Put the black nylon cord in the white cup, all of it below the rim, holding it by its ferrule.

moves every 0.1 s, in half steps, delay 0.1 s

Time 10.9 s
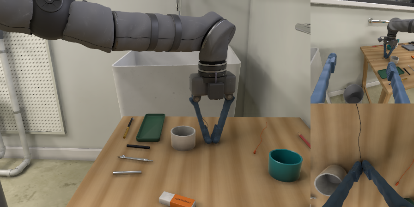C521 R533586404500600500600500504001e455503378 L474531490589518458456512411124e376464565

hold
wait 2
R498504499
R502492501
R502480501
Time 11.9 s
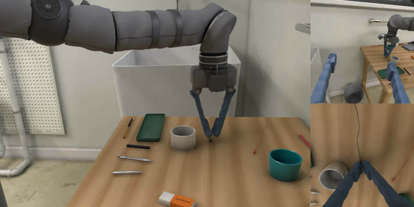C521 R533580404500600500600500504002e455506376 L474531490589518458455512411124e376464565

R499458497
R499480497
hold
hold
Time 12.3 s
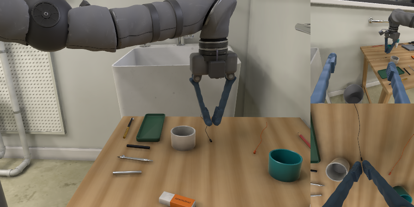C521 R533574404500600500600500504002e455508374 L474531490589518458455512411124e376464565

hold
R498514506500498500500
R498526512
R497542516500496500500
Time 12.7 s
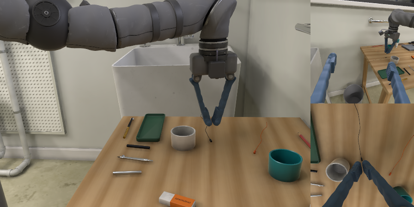C521 R533574404500600500600500504002e455508375 L474531490589518458455512411124e376464565

R497548514500494500500
R499548510
R500542506501494498500
R501528503
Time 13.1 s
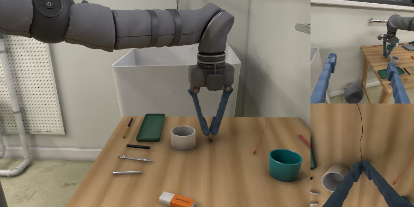C521 R532582407499600500600501507002e455505378 L474531490589518458456512411124e376464565

hold
hold
hold
R500500500
hold
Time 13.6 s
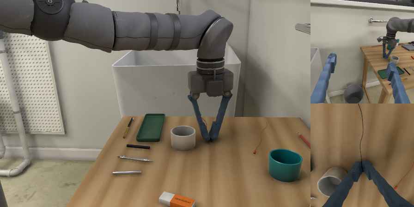C521 R533585407500600500600500509002e455504379 L474531490589518458455512411124e376464565

hold
hold
R498506499
R499512497499502502500e502480511
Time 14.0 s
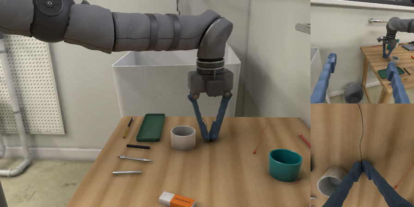C521 R532585407500600500600500509002e455505379 L474531490589518458455512411124e376464565

R495524496e502484511
R493532495e500490511
R491532495
R492534497501500503500
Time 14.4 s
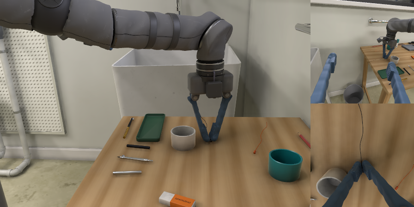C521 R532586407501600500600499508002e455502380 L474531490589518458456512411124e376464565

R492532499509500503500e495542473
R492532499520500503500
R492530499532500505500
R491530501541500504500
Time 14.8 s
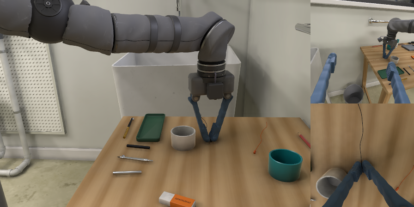C521 R532586407500600506600500508001e455505378 L474531490589518458455512411124e376464565

R493528502547500504500
R493526502549502505500
R493526502551502505500
R492526504549500505500
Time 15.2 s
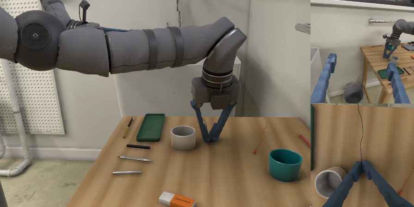C521 R532585407498596528600500508001e454515367 L474531490589518458455512411124e376464565

R492526504545500503500
R492526504539500503500
R492528504527500503500
hold
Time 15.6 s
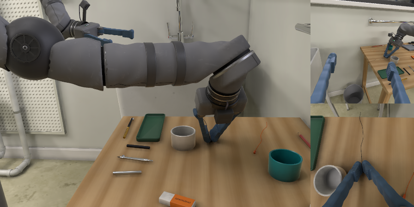C521 R533584406496584555600499508001e453517360 L474531490589518458455512411124e376464565

hold
hold
hold
R495520502
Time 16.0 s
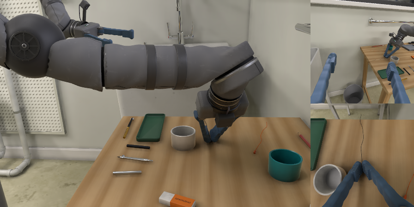C521 R533584406496582557600499508001e454516359 L474531490589518458456512411124e376464565

R497508501
R500502500
R500496500
R500486500
R500476500
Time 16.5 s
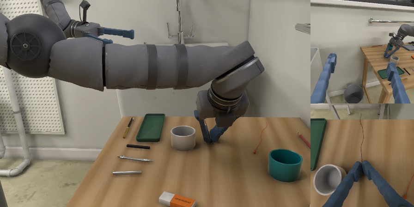C521 R533584406495582557600500508001e454516360 L474531490589518458456512411124e376464565

R501480498
hold
hold
hold
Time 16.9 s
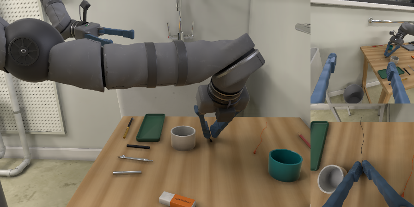C521 R533581406495582557600500508002e453518359 L474531490589518458455512411124e376464565

hold
R500500500497508501511
R500498500494516504500 L500500500
R498500499491528507500
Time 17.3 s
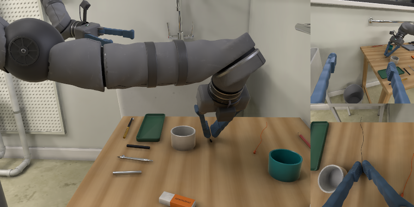C521 R533581406496582557600500507002e453518359 L474531490589518458455512411124e376464565

R501498498488534510500
R501498498487540512500
R501498498487542512500
R501500498487542512500
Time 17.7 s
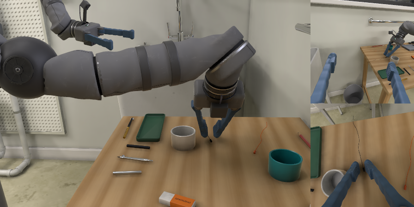C521 R533581406502585552599505489013e449525359 L474531490589518458455512411124e376464565

R501500498485542512500
R501500498485542514500
R501498498485542514500
R499500497487542512500
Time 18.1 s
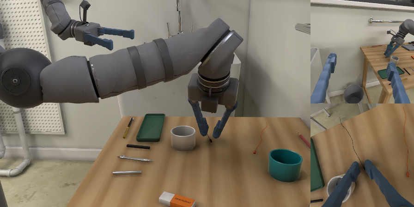C521 R533581406507590543593510464013e447529360 L474531490589518458455512411124e376464565

R499502497487542512500
R499502497485542512500
R501500498485542514500
R501500498485542514500
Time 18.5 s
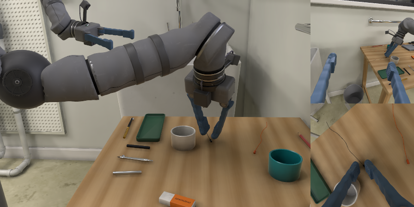C521 R533581405510593535582513444013e446530362 L474531490589518458455512411124e376464565

R499502497485542512500
R499504497485542512500
R499504497485542512500
R499504497485542514500
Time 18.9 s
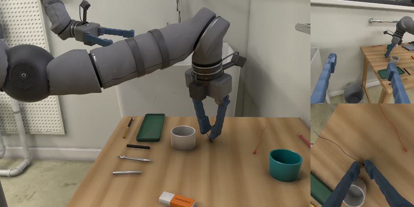C521 R533581405510597523562512422013e447528366 L474531490589518458456512411124e376464565

R499504497485542512500
R496504499485542512500
R497504497485542512500
R496506499485542512500
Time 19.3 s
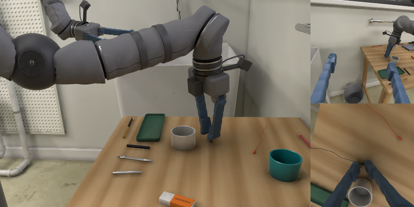C521 R533582404507599512539508408013e449523370 L474531490589518458456512411124e376464565

R499506497485540512500
R499506497488534510500
R501502498491526507500
R499502497494516504500
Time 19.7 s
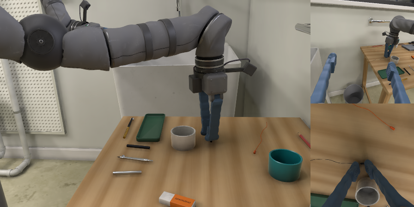C521 R532583404502600503517502401013e452515375 L474531490589518458456512411124e376464565

hold
R500500500
hold
hold
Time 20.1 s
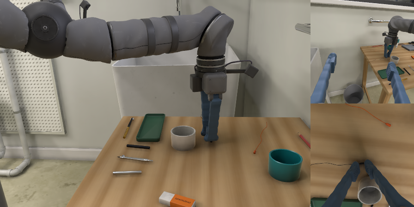C521 R532583404500600500510500400013e453511377 L474531490589518458456512411124e376464565

R500500500
R500504500
R500512500
R500516500
R499514502500502500500
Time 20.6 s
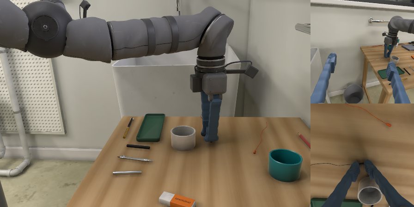C521 R532584404500600500510500400013e453511377 L474531490589518458456512411124e376464565

R499512502
R499510502
R500510500
R498508499
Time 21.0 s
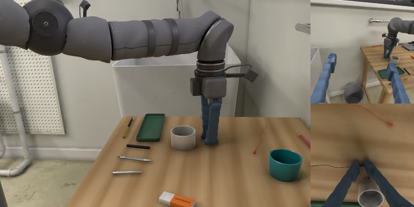C521 R532586404500600500509500400013e453510377 L474531490589518458456512411124e376464565

hold
hold
hold
R500498500 L512504491497496503460
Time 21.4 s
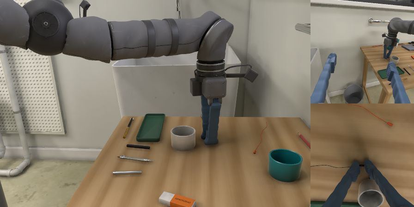C521 R532586404500600500509500400013e453510377 L474531490589518458456512411124e376464565

R504488501 L527508484495492507460
R504474501500498500500 L547512468490484511460
R503458499500494500500 L562518458486476516500
R498440495497486497500 L573522445482470521460
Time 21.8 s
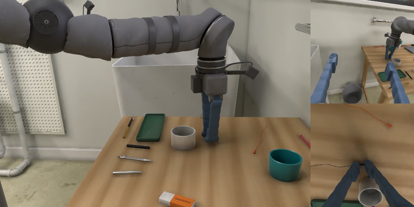C521 R532583404500600500509500400013e454509377 L480533487591520462460507408108e379469566

R495424485496476492500 L577526438482468526460
R487418476493466489500 L575528433482468527460
R482420466492460487500 L572532430482468527461
R476430455490458486500e470562483 L568532429480466527500
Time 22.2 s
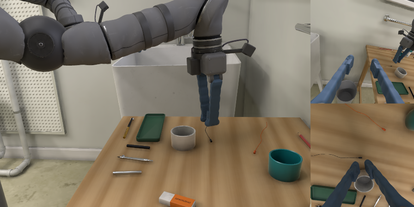C521 R531571402505600498524497403013e451517376 L493537477593529476478492403037e392491564

R474440453490458488500e471556479 L563530431481468525500
R479460463493470491500e487536466 L542520449487478519500
Re502512454 L520512473494488511500
Re516492442
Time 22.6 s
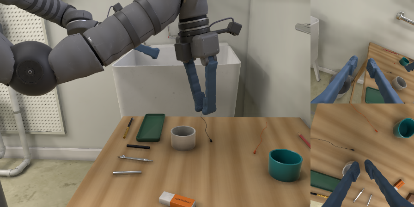C521 R528561395514599496543490410013e446527372 L503541467591539488495480402024e410512553

Re523480436
Re524472432
Re524468432
Re524462434
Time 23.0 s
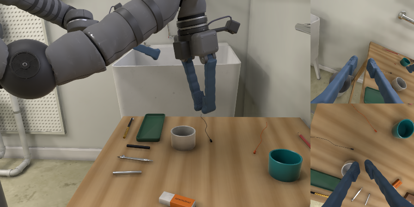C521 R528561395514599495544489411013e449525362 L503541466591540489497480402024e412513551

Re525456437
Re523452440
R499498497502498501540e521448440 L503500497499498502500
R487486476499486497540e511460421 L518508479494490506500
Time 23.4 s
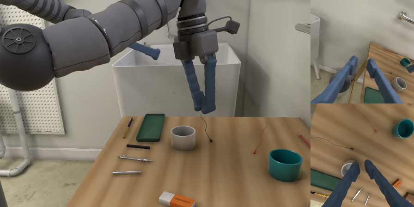C521 R527561395514599495544489411013e453519351 L503541466591540489497480402024e412513551

R471470449496472492540e493482400 L537518456488478515500e572544434
R455462423493460489540 L548526436482470521500
R443460405494458487540 L551528429481468525500
R434466394493460489527 L547530428480466527500
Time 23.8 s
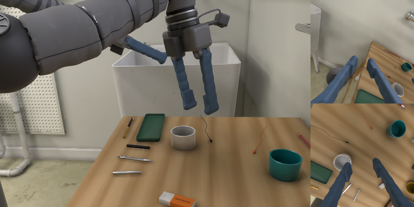C521 R523556386520598494557484419053e453515336 L509544459588547496510473404024e421519542

R430470386493464489500 L544530429481466525500
R428478381494470494500 L541530427481466525500e583520385
R428482381494476494500 L538532429481466525500e569522384
R428488381495482496500e414506389 L536530430481466525500e552532378
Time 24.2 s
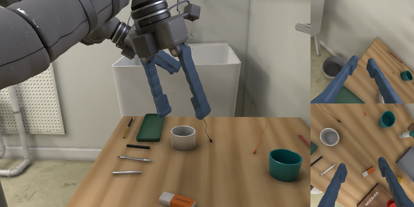C521 R511552367528596496570477433080e443517313 L517550447580559506533465412024e437526523

R428492381497486497500e408502395 L533530431480466527500e536544370
R433496389e410498406 L529532432480466527500e522548368
R441498403498494499500e418492420 L528534434481466525500e512544366
R455500424e436492441 L525534437481466525500e508532371
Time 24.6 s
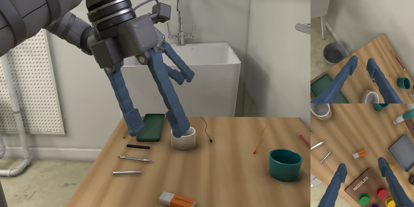C521 R500550347530595497575474439080e428517294 L523555435568572513555462426024e445532502

R468500446 L522536438481468525500
R482500468 L521534440481468525500
L521534442481466523500e512494396
L518534445479466522500e506494394
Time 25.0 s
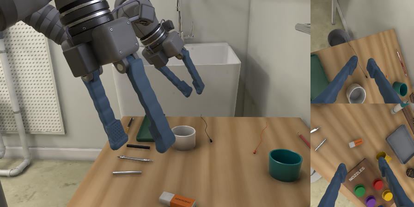C521 R495550338530595496575474440080e419516286 L527561425553583516574464443024e447536481

L515536446479466524500e502490399
L514536450479468524500
L513536452481468525500
L512534455481468523500
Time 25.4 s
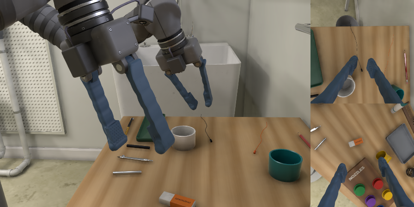C521 R494550338530595496575474440080e418516285 L530567416537592514588470464024e448534464

L511536457479466522500
L510536461479466522500
L508538465479466524500
L509536469479468522500
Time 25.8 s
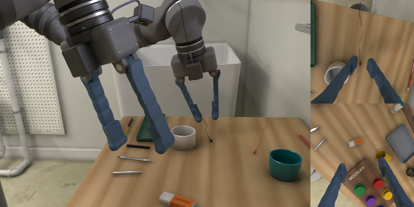C521 R494550338530595496575474440080e419516285 L532573409521597509597481485024e450527451

L508536473481468523500
L506532479483474519500
L502524482486478514500
L501516490
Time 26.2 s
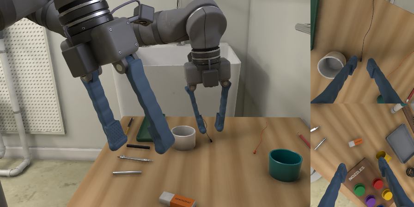C521 R494550338530595496575474440080e419516285 L533579405507600501600493504024e454516442

L501508496497494503500
hold
hold
hold
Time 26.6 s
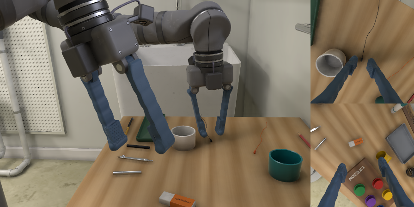C521 R494550338530595496575474440080e418516285 L533581404504600499600496508024e455511441

hold
L501510498
L499518496502502501500
L499524496
L499522496503504499500
L500516500
